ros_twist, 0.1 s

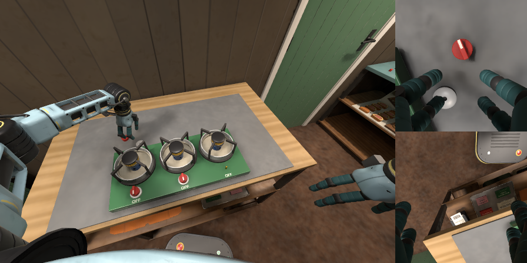R 274 -348 219, -1 0 -100, 0 100 0, 112, tips 19 -66 131, 19 66 131, -19 66 131, -19 -66 131. L 532 378 69, 0 14 -99, 100 7 1, 42, tips 19 29 131, 19 -29 131, -19 -29 131, -19 29 131. Base. Camera 129 8 610, 63 7 -77, 11 -99 0

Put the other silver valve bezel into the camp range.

right_twist: {linear: {x: 0.000, y: 0.000, z: 0.000}, angular: {x: 0.00, y: 0.00, z: 0.00}}
right_gripper: {position: 0.112}
right_thumb: {thumb_x: 0.000, thumb_y: 0.000, thumb_z: 0.000}
right_index: {index_x: 0.000, index_y: 0.000, index_z: 0.000}
right_middle: {middle_x: 0.000, middle_y: 0.000, middle_z: 0.000}
right_ring: {ring_x: 0.000, ring_y: 0.000, ring_z: 0.000}
left_twist: {linear: {x: -0.007, y: -0.033, z: -0.011}, angular: {x: 0.08, y: -0.05, z: -1.21}}
left_gripper: {position: 0.042}
left_thumb: {thumb_x: 0.000, thumb_y: 0.000, thumb_z: 0.000}
left_index: {index_x: 0.000, index_y: 0.000, index_z: 0.000}
left_middle: {middle_x: 0.000, middle_y: 0.000, middle_z: 0.000}
left_ring: {ring_x: 0.000, ring_y: 0.000, ring_z: 0.000}
cmd_vel: {linear: {x: 0.000, y: 0.000}, angular: {z: 0.00}}
